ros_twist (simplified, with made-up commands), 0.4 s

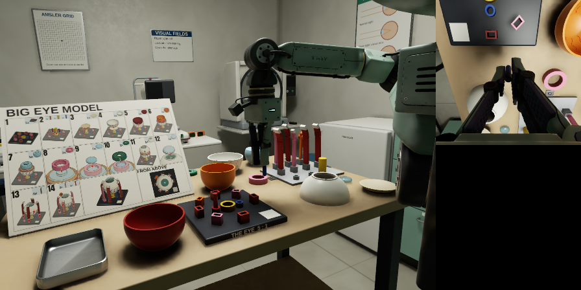R 551 140 112, 0 0 -100, 99 17 0, 9. Base. Camera -59 412 282, 95 -25 -20, -26 -96 -4

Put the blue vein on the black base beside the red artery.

twist: {linear: {x: -0.083, y: 0.156, z: -0.048}, angular: {x: -0.01, y: 0.00, z: -0.47}}
gripper: {position: 0.000}
cmd_vel: {linear: {x: 0.000, y: 0.000}, angular: {z: 0.000}}
